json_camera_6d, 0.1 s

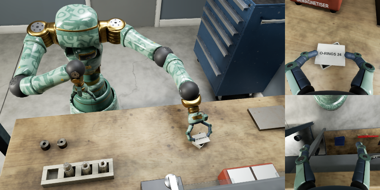R -247 21 928, -4 67 74, 99 -8 13, 83, tips 0 -50 96, 0 49 97. L 201 153 764, 24 97 2, -94 24 -26, 45, tips 0 26 85, 0 -30 87. Camera 1585, 4 -67 -74
{"right": {"position": [-0.247, 0.021, 0.928], "rotation": [-0.146, -0.741, 0.655, 0.988, -0.080, 0.129], "gripper": 0.083, "thumb": [0.000, -0.050, 0.096], "index": [0.000, 0.049, 0.097]}, "left": {"position": [0.201, 0.153, 0.764], "rotation": [0.258, -0.043, -0.965, -0.936, 0.238, -0.260], "gripper": 0.045, "thumb": [0.000, 0.026, 0.085], "index": [0.000, -0.030, 0.087]}}

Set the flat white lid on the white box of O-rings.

{"right": {"position": [-0.247, 0.021, 0.928], "rotation": [-0.146, -0.741, 0.655, 0.988, -0.080, 0.130], "gripper": 0.083, "thumb": [0.000, -0.049, 0.096], "index": [0.000, 0.049, 0.097]}, "left": {"position": [0.201, 0.152, 0.763], "rotation": [0.258, -0.043, -0.965, -0.936, 0.237, -0.261], "gripper": 0.031, "thumb": [0.000, 0.016, 0.083], "index": [0.000, -0.018, 0.083]}}
